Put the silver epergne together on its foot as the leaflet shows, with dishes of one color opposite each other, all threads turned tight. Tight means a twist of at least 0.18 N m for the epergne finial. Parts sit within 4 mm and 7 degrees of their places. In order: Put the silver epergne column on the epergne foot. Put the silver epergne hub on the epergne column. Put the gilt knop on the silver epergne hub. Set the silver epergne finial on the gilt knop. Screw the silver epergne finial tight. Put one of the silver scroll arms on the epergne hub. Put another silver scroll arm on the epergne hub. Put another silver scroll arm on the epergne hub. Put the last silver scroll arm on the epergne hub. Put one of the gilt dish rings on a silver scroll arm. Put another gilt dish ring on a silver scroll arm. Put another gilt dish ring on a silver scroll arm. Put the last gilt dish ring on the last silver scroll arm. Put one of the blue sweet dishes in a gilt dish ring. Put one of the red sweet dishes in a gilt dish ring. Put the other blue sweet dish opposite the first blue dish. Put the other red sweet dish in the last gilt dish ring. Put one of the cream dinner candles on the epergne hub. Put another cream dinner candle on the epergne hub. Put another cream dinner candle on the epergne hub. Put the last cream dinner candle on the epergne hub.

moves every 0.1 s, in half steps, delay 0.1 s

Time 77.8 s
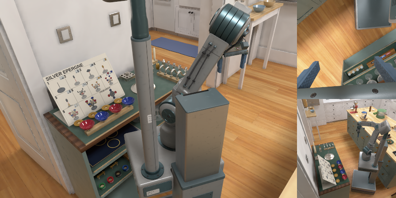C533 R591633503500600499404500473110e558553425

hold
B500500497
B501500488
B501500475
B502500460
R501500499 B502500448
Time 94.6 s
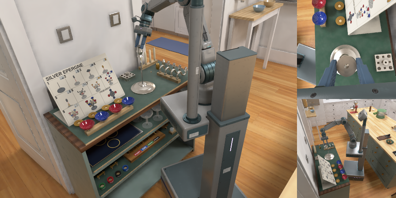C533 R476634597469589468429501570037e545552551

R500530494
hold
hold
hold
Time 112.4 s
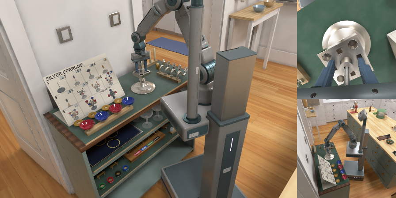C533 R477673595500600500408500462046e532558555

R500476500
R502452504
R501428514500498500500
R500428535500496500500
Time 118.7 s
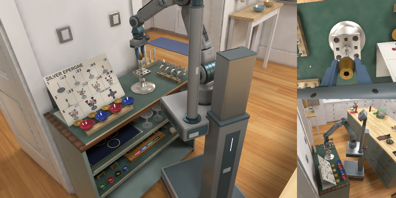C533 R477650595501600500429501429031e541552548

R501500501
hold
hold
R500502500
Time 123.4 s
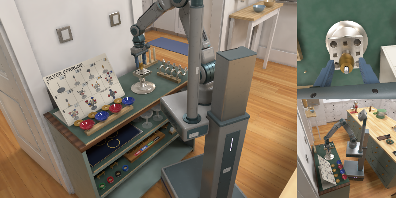C533 R477661595500600501430501428048e538555554

R482468584499468499500
R508488603500462500500
R532498609500458500500
R542500607500458500500
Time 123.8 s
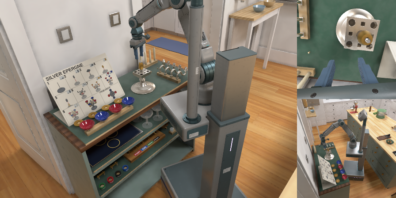C533 R476655612501600500448500415045e537558561

R546502606500458500500
R549504606500460500500
R552510603500460500500
R553518599500460500500
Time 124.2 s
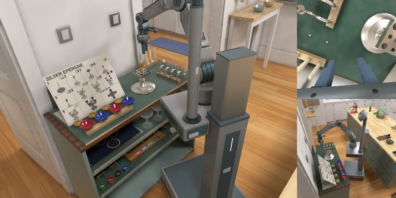C533 R485656634501600499475499403045e541565573

R556532596501458501500
R557542591501458501500
R558556581500458500500
R556566574500460500500
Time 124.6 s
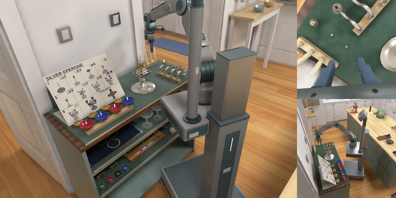C533 R499664655500600499508499400045e547577588

R556572569501460499500
R556574569503462500500
R555576565500462500500
R553574563500462500500
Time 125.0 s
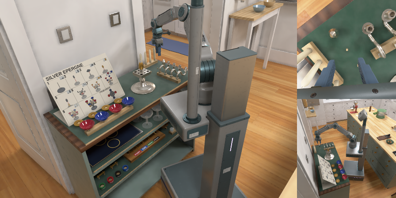C533 R509677667501600499532499405045e551586596

R543560551500468500500
R532542536503478500500
R516522518
R507508507500496500500
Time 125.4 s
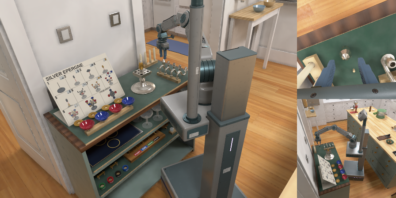C533 R517689676501600499550499413045e554598603

R500500500
R500500500500500500500
hold
R500512500
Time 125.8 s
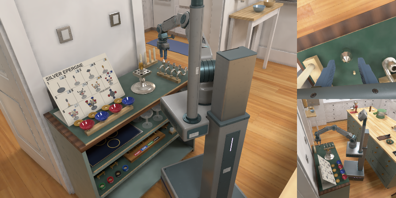C533 R517689677501600499551499414045e555599604

R500524500
R500538500
R500542500
R500542497
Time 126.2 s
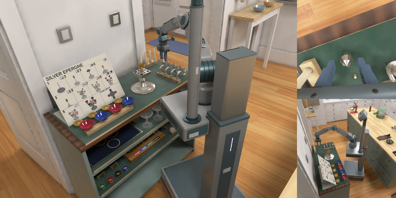C533 R517694677501600499551499414045e554601605

R499534499e503520508
R500518500
hold
hold
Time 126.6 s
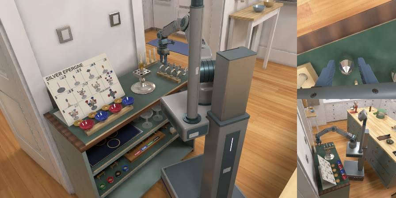C533 R517700676501600499551499414045e555605606

R500500500501500499460
R500500500500500500460
R500500500500500500471
hold
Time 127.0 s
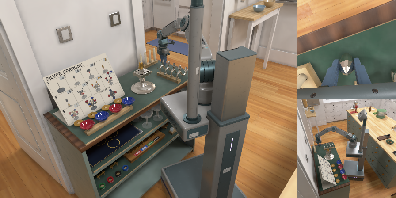C533 R517700676501600499551499414029e554605606

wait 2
R500478500
R497456494500496500500
R486434471500480500500
R475428444500462500500
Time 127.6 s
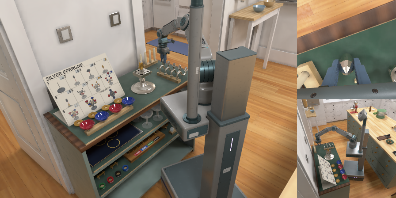C533 R517696676501600499551499414029e555603605

R465432423500448500500
R460440414499440499500
R457446408499436499500
R457444408497436500500
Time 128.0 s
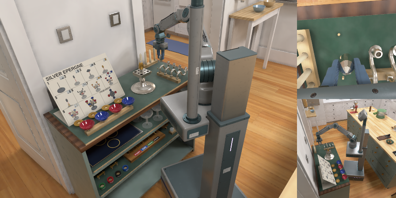C533 R511683662501600500576499435029e557588598

R457444408499436501500
R456446410499436501500
R456446410500436500500
R457446408499438499500
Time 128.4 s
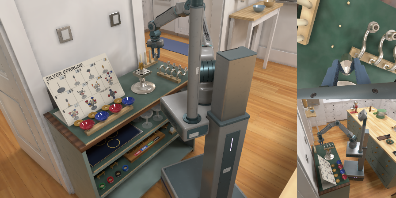C533 R502672644501600500597499476029e558576589

R459444410499438499500
R459446410497436500500
R456446410499436501500e507470469
R457446408499438501500
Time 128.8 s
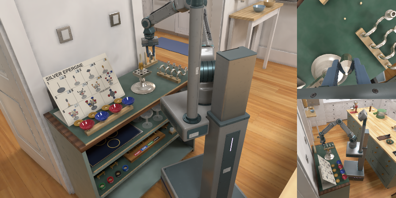C533 R493661626502600500598498521029e559567581

R459446410500438500500
R459446410499438499500
R457446411499438499500
R459454418499442501500
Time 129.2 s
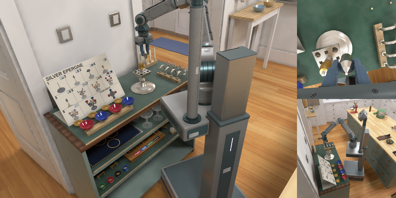C533 R484650607501600500579499561029e559562574

R472486442499460501500
R488516469500480500500
R495522490499492499500
hold
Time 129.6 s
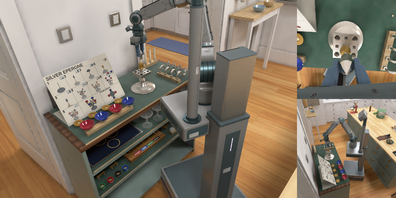C533 R478647595501600500557499582029e557561572

R500500500
hold
hold
hold
R499502501
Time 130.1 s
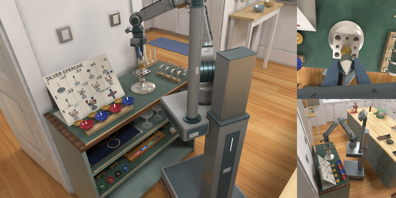C533 R477648595502600500557499582029e557561573

R499504501501500501500
R497508500
R500510500
R500512500
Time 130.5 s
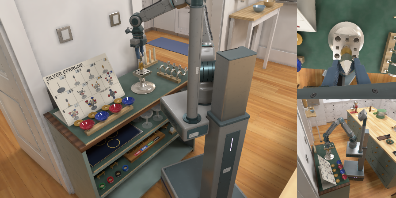C533 R477649595501600501557499582029e557561573

R500512500
R500512500
hold
R500500500
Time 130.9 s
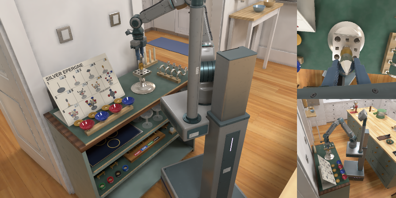C533 R477651595501600501557499582029e556562574

hold
hold
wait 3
R499500501500550500500
R499500501500598500500
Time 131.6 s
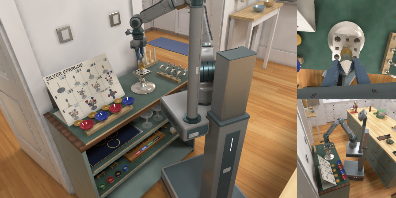C533 R477651595501600501557499582029e556562573

R501500501500624500500
R501500501500626500500
R501500501501626499500
R501498501501626499500
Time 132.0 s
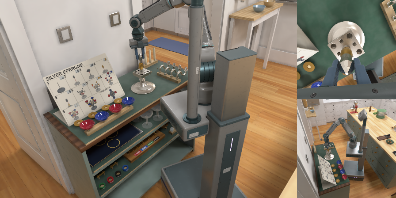C533 R477651595501600500598499520029e552558566

R501498501501626499500
R501498501501626499500
R501498501501626499500
R503498500501626499500
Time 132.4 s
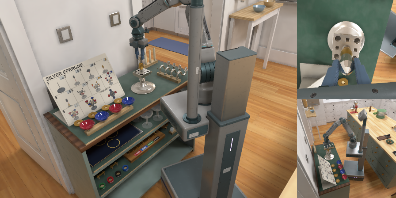C533 R477651595501600499578499437029e548555559

R501498499501626499500
R501498499501626499500
R501498499500626500500
R501498499500626500500
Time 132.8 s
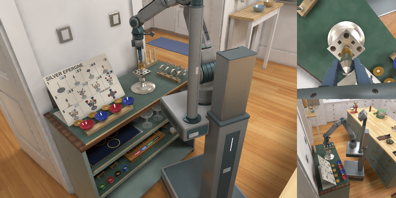C533 R477651595501600499500499400029e544553554

R501498499500626500500
R501498499500626500500
R501498499499626499500
R500498500500626500500
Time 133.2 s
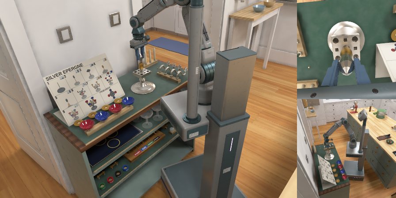C533 R477651595500600499422500437029e542552550

R500498500500626500500
R500498500500626500500
R500498500500626500500
R500498500500626500500
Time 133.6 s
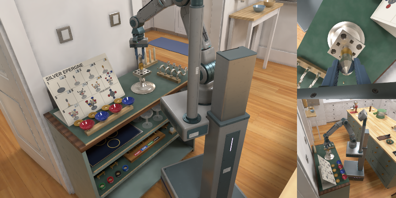C533 R477651595500600500402500520029e539552547

R500498500500626500500
R500498500500626500500e493500493
R499498501500626500500
R499498501500626500500
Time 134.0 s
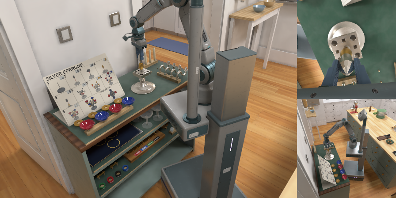C533 R477651595500600500453500588029e537551544

R499498501500626500500
R499498501500618500500
R499498501500576500500
R499498501500532500500
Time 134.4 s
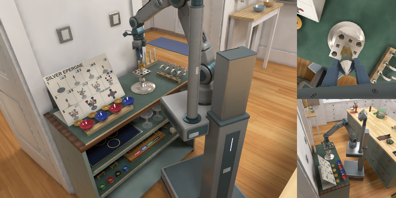C533 R477651595501600500537499593029e535551542

hold
hold
R500500500500500500500
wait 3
R500500500500498500510
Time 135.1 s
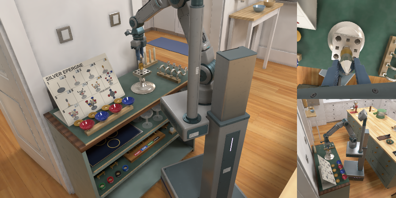C533 R477651595501600500551499586029e534551542

R500500500500500500509
R500500500500500500500
hold
R500500500500496500500
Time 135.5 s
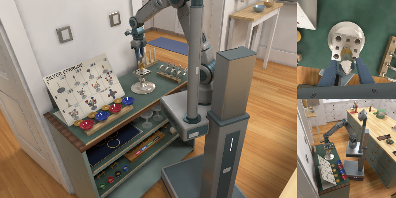C533 R477651595501600500551499586038e534551542

R500500500500460500500
R500498500500416500500
R500498500500388500500
R499498499500382500500
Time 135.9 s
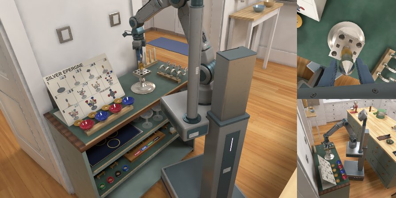C533 R477651595501600500515499599038e535551542

R500500497500382500500
R501500499500382500500
R501500499500380500500
R501500499500380500500
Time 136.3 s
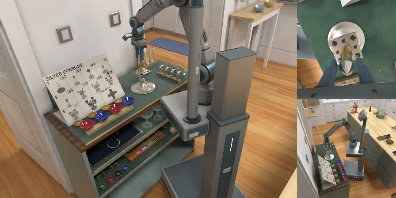C533 R477651594500600500437500578038e537551544

R501500499499382499500
R503500500499382499500
R501500501500380500500
R503500500499380501500
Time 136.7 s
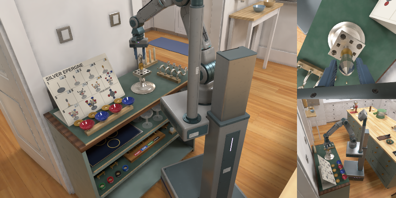C533 R477651594500600500400500505038e539552547

R501500499500382500500
R501500501500382500500
R500500500500380500500
R501500501499380499500
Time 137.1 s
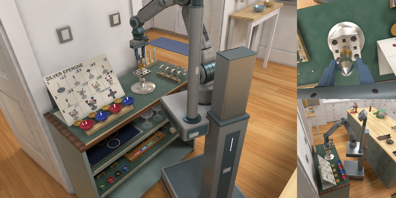C533 R478651594500600499429500429038e542552550

R501500501499382499500e515506525
R501500501500382500500
R501500501500380500500
R500500500500380500500
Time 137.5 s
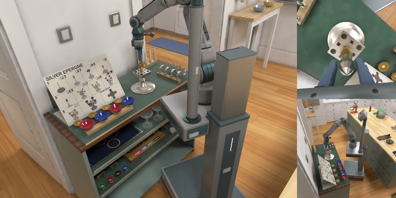C533 R478651595501600499505499400038e544553554

R499500501500382500500
R500500503500382500500
R501500501500382500500
R499500501500380500500
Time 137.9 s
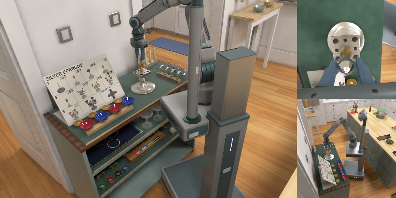C533 R478651595502600500578498437038e547554558

R499500501500380500500
R499500501500382500500
R500500500500382500500e524518539
R499500499499382499500
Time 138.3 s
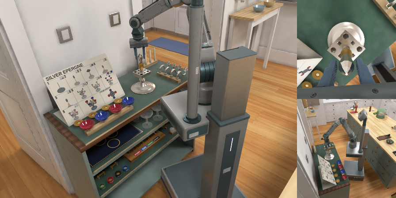C533 R477651595502600501599498516038e550556563

R499500501499380499500
R497500500500384500500
R499500499499418501500
R501500499
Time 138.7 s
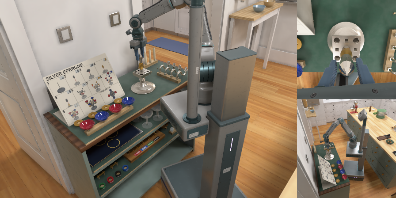C533 R477651595501600501556498583038e555561572

R500500500500492500500
hold
R500500500500500500462
hold
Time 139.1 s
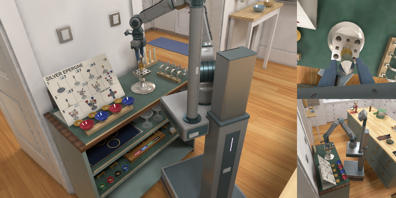C533 R477651595501600501549499587029e556562574

hold
hold
R500500500500504500500
R501500501500538500500
R501500501500582500500
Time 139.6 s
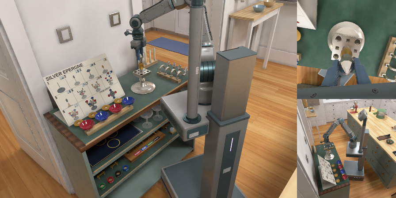C533 R477651595501600501550499587029e556562574

R503500500500612500500
R503500500500620500500
R503500500500620500500
R503500500500618500500
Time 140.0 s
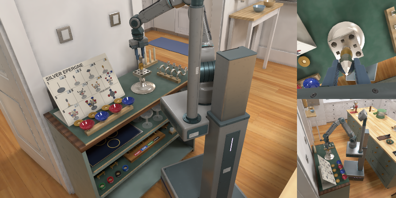C533 R477651595501600500593499536029e552558567

R503500500501618499500
R504500498501618499500
R504500498501620499500
R504500498501620499500
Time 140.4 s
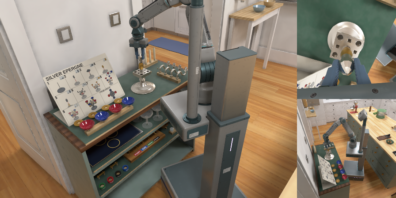C533 R478651595501600500584499446029e547554559

R503500497501618499500
R503500497501618499500
R503500497500620500500
R503500497500620500500
